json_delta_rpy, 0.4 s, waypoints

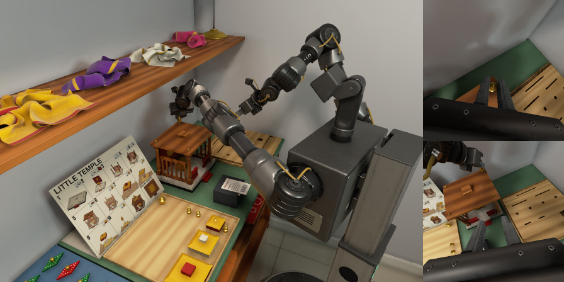R 505 -47 349, 70 8 -71, 11 -99 0, 34. L 830 18 254, 58 -28 -77, -44 -90 0, 16. Base. Camera -200 847 884, 60 -62 -51, -72 -69 0

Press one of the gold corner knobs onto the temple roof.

{"right": {"position": {"x": 0.6, "y": -0.5, "z": -0.3}, "rotation": {"roll": 0.1, "pitch": 0.2, "yaw": -0.5}}, "left": {"position": {"x": 0.0, "y": 0.0, "z": -22.2}, "rotation": {"roll": -0.4, "pitch": 0.2, "yaw": -0.1}, "grip": 0.00}}
